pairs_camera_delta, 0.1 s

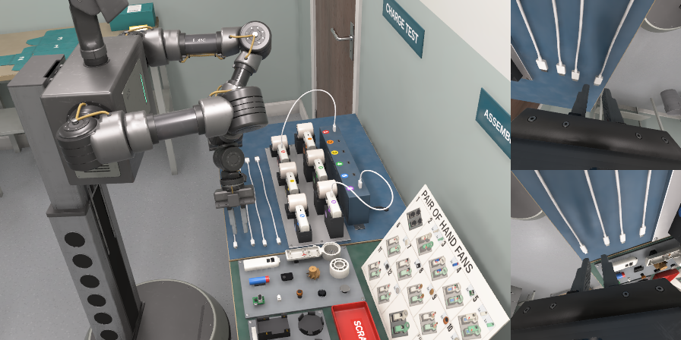R -44 170 1587, 15 97 17, 99 -14 -7, 20. L -104 -57 1915, -2 44 90, -99 13 -9, 25. Base. Camera 1105, -8 -81 -58

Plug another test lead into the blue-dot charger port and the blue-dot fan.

R: position x=-13 y=+11 z=+5 rotation rx=-6.6 ry=-4.7 rz=+0.6 | L: position x=-6 y=+1 z=+13 rotation rx=+2.9 ry=+1.0 rz=-0.1 | base forward=+0 left=+0 turn_left=+0.0
